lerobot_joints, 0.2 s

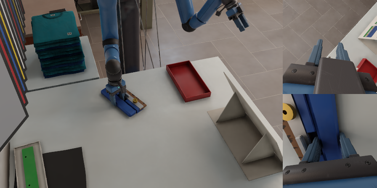R joints 23 0 112 2 -108 145, 412 -349 23, 6 1 -100, 21 -98 0, 48. L joints 20 16 138 0 -109 0, 515 374 299, 66 25 -71, 35 -94 0, 37. Torso joints 624. Camera 1445 -810 1186, -61 36 -70, 51 86 0
{"right_j1.pos": 23.2, "right_j2.pos": -0.1, "right_j3.pos": 111.5, "right_j4.pos": 2.3, "right_j5.pos": -108.3, "right_j6.pos": 145.2, "right_grip.pos": 51, "left_j1.pos": 19.9, "left_j2.pos": 15.7, "left_j3.pos": 138.3, "left_j4.pos": -0.4, "left_j5.pos": -109.2, "left_j6.pos": 0.0, "left_grip.pos": 40, "t1.pos": 623.6}

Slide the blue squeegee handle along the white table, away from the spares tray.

{"right_j1.pos": 15.7, "right_j2.pos": -0.9, "right_j3.pos": 112.4, "right_j4.pos": 1.9, "right_j5.pos": -108.2, "right_j6.pos": 150.2, "right_grip.pos": 39, "left_j1.pos": 19.9, "left_j2.pos": 15.7, "left_j3.pos": 138.3, "left_j4.pos": -0.3, "left_j5.pos": -109.2, "left_j6.pos": 0.0, "left_grip.pos": 40, "t1.pos": 623.6}
